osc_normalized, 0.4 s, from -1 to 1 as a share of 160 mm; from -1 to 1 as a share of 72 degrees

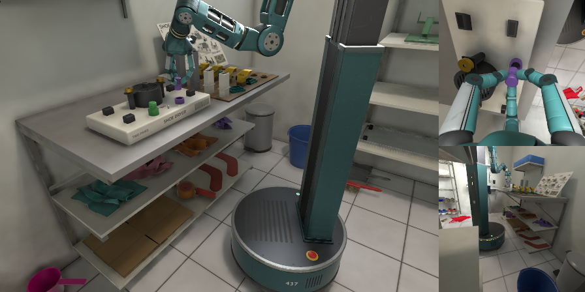R 451 47 937, 11 -6 -99, -60 79 -11, 19, tips 0 -17 151, 15 9 152, -16 9 151. Base. Camera 204 947 1199, 10 -86 -50, -99 -10 -2

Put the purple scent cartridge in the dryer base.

[0.004, 0.013, -0.062, 0.000, 0.000, 0.000, 0.95, 0.000, 0.000, 0.000, 0.000, 0.000, 0.000, 0.000, 0.000, 0.000, 0.000, 0.000, 0.000]
